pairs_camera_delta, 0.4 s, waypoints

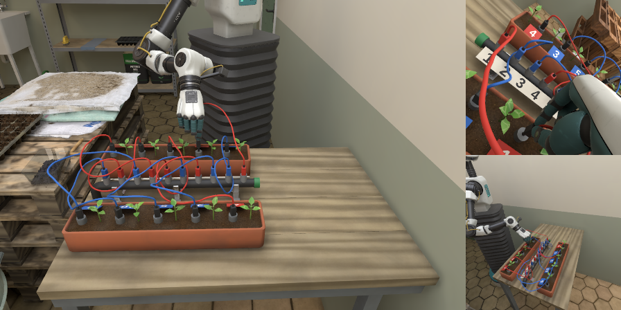R -105 -57 943, -1 86 52, 12 51 -85, 0, tips 16 39 123, 17 53 124, 6 44 69, -10 40 61, -21 39 55. Base. Camera 586, 1 -85 -53

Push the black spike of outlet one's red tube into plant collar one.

position x=-3 y=+20 z=+17 rotation rx=+1.1 ry=+0.1 rz=+0.3 thumb thumb_x=+2 thumb_y=+18 thumb_z=-7 index index_x=+4 index_y=-18 index_z=-8 middle middle_x=+0 middle_y=+0 middle_z=-4 ring ring_x=+0 ring_y=+1 ring_z=-4 little little_x=+0 little_y=+2 little_z=-3 | base forward=+0 left=+0 turn_left=+0.0
